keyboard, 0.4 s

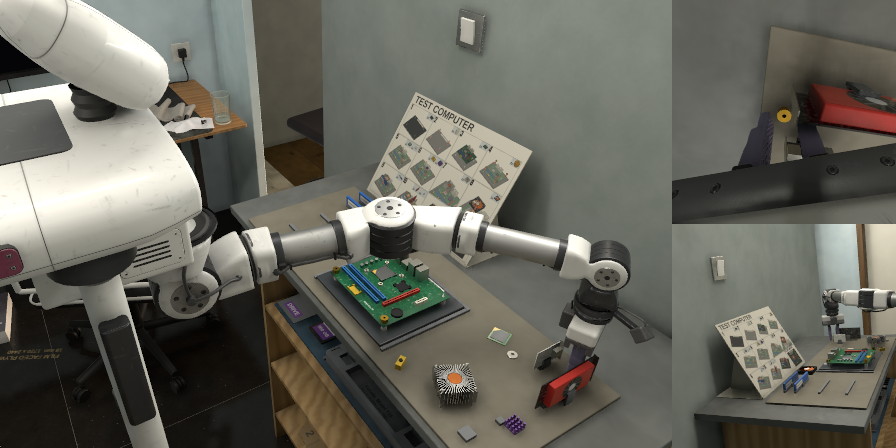R 437 795 745, 0 100 0, -58 0 -81, 26. Base. Camera 827, 0 55 84, 100 0 0

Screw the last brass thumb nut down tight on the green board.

> f4 x26
